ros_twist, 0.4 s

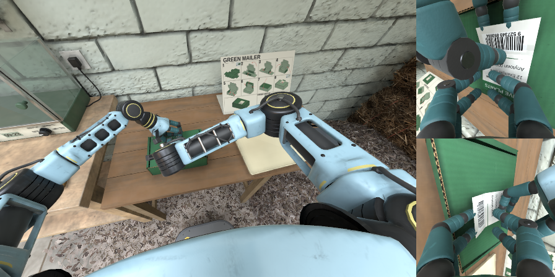R 442 47 101, 62 0 -78, 78 -1 62, 27, tips 19 -23 130, 19 19 131, -19 20 131, -19 -23 130. L 516 39 96, 0 -58 -81, 1 81 -58, 11, tips 19 12 130, 19 -15 131, -19 -15 131, -19 11 130. Base. Head -12 54. Camera 122 -14 594, 57 -12 -81, -21 -98 0

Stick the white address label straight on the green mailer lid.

right_twist: {linear: {x: 0.000, y: 0.000, z: 0.000}, angular: {x: 0.00, y: 0.00, z: 0.00}}
right_gripper: {position: 0.000}
right_thumb: {thumb_x: -0.001, thumb_y: 0.052, thumb_z: -0.013}
right_index: {index_x: 0.000, index_y: -0.062, index_z: -0.027}
right_middle: {middle_x: 0.000, middle_y: -0.061, middle_z: -0.024}
right_ring: {ring_x: 0.000, ring_y: 0.076, ring_z: -0.021}
left_twist: {linear: {x: -0.001, y: -0.001, z: 0.001}, angular: {x: 0.00, y: 0.00, z: 0.00}}
left_gripper: {position: 0.036}
left_thumb: {thumb_x: 0.000, thumb_y: 0.004, thumb_z: 0.000}
left_index: {index_x: 0.000, index_y: 0.000, index_z: 0.000}
left_middle: {middle_x: 0.000, middle_y: 0.000, middle_z: 0.000}
left_ring: {ring_x: 0.000, ring_y: 0.012, ring_z: 0.001}
cmd_vel: {linear: {x: 0.000, y: 0.000}, angular: {z: 0.000}}
head: {pan: 0.00, tilt: 0.00}
